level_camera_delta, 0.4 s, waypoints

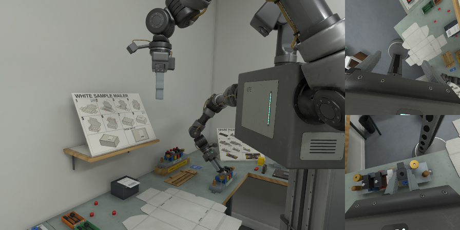R 314 489 1247, 54 75 -39, -59 0 -81, 24. L -41 14 630, 0 100 0, -8 0 100, 110. Camera 605, 0 12 99, 100 -3 0

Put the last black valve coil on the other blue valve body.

R500511501500500500494 L500500500500500500500
